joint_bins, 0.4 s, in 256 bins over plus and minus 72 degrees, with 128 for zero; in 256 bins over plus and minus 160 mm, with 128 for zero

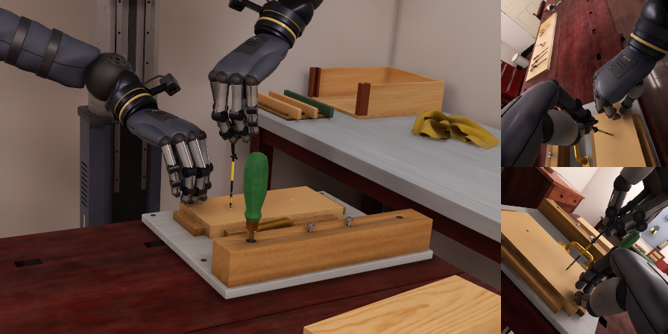R joints 29 43 -88 108 -34 -50 93, 432 -92 38, 36 14 -92, 87 32 39, 1, tips 15 39 124, 21 55 125, 4 55 125, -12 56 122, -27 58 110. L joints 69 24 -99 97 64 -39 6, 459 -52 134, 1 0 -100, -29 96 0, 0, tips 12 -45 123, 22 -50 125, 5 -54 126, -13 -47 122, -28 -49 109. Torso joints 916. Base. Camera 1334 -536 391, -82 49 -29, 49 87 7

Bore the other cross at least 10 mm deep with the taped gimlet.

128 128 128 128 128 128 128 46 128 128 128 128 128 128 128 128 128 128 128 128 128 128 128 125 120 138 104 184 105 32 0 128 128 128 128 128 128 128 128 128 128 128 128 128 128 128 128 128 128 128
